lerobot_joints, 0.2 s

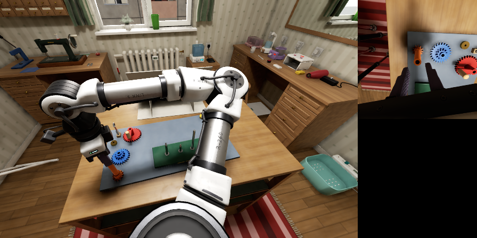R joints 26 109 -71 131 -63 92 -12, 477 231 155, -1 -1 -100, 87 50 -1, 35. Torso joints 588. Base. Head 0 44. Camera 252 0 543, 72 0 -70, 0 -100 0
{"j1.pos": 26.3, "j2.pos": 108.5, "j3.pos": -71.2, "j4.pos": 130.6, "j5.pos": -63.4, "j6.pos": 91.7, "j7.pos": -12.0, "grip.pos": 31, "t1.pos": 587.9, "forward.pos": 0.0, "left.pos": 0.0, "turn_left.pos": 0.0, "pan.pos": -0.1, "tilt.pos": 44.1}

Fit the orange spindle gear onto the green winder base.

{"j1.pos": 25.2, "j2.pos": 108.3, "j3.pos": -72.4, "j4.pos": 130.1, "j5.pos": -64.6, "j6.pos": 91.0, "j7.pos": -10.6, "grip.pos": 31, "t1.pos": 587.8, "forward.pos": 0.2, "left.pos": -0.1, "turn_left.pos": 0.0, "pan.pos": -0.1, "tilt.pos": 44.1}
